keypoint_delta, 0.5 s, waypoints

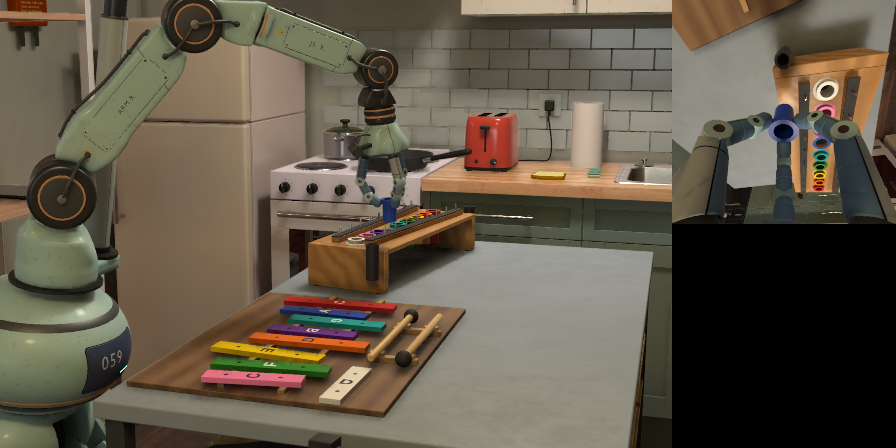R 101 304 1874, 11 99 7, -39 -2 92, 28, tips 0 -24 146, 19 10 146, -18 10 146. Base. Camera 483, 0 19 98, 100 1 0

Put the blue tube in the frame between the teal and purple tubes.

R509523646496500526493501490t500507497i489495495m509495495 B500500500
